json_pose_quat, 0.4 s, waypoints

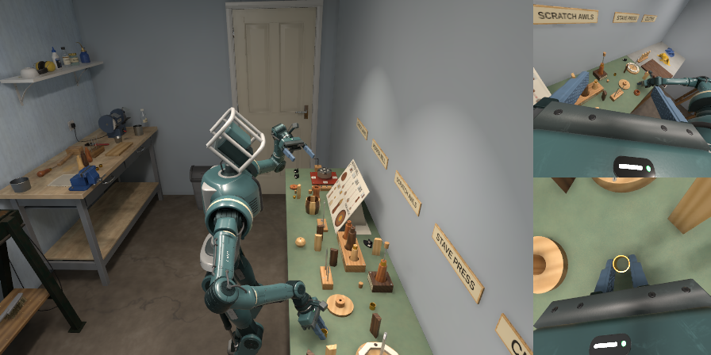R 405 -421 17, 51 -18 -84, -34 -94 0, 26. L 348 153 482, 53 -77 -35, -79 -60 12, 110. Base. Camera 254 -1254 1076, -5 89 -45, 100 4 -2
{"right": {"position": [0.405, -0.421, 0.017], "rotation": [0.049, 0.945, -0.165, 0.279], "gripper": 0.026}, "left": {"position": [0.348, 0.153, 0.482], "rotation": [0.298, 0.752, -0.334, 0.485], "gripper": 0.110}, "base": [0.000, 0.000, 0.000]}

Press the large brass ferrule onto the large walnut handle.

{"right": {"position": [0.406, -0.421, 0.026], "gripper": 0.000}}
